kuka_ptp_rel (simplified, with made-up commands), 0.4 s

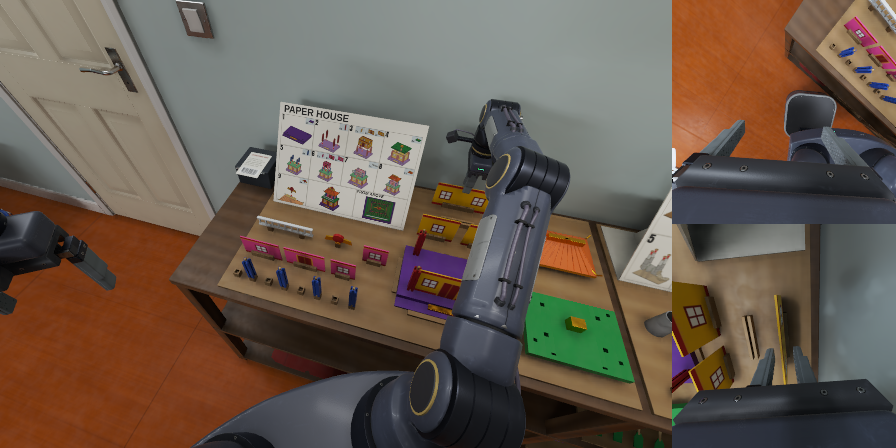R joints 33 56 -4 35 -13 78 -90, 553 -576 110, 0 0 -100, 83 -55 0, 26. L joints -17 -8 -8 100 -21 91 9, 324 277 362, 0 0 -100, 0 -100 0, 110. Torso joints 478. Base. Camera 45 -23 726, 60 -18 -78, -29 -96 0

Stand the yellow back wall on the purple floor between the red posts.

R: PTP_REL {A1 0.58, A2 1.21, A3 0.01, A4 1.27, A5 0.01, A6 -2.56, A7 0.09}
